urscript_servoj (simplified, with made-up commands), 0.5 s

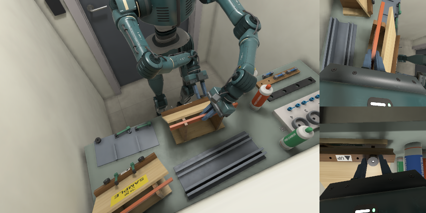R joints 77 1 -125 108 20 -96 -64, 415 11 71, 81 -5 -58, -8 98 -20, 35. L joints 76 3 -70 48 -85 72 -54, 578 -84 194, -4 -58 -81, -100 6 1, 9. Torso joints 484. Base. Camera 839 -321 842, -51 12 -86, 38 92 -10
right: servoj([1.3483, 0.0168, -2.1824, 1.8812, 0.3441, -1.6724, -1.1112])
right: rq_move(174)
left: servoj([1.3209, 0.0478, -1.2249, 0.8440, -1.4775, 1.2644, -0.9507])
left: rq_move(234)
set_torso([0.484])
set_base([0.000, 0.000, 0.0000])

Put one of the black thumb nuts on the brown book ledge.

right: servoj([1.5091, -0.1106, -2.3322, 1.8880, 0.5021, -1.5887, -2.0204])
left: servoj([1.3211, 0.0460, -1.2250, 0.8403, -1.4778, 1.2642, -0.9505])
left: rq_move(255)
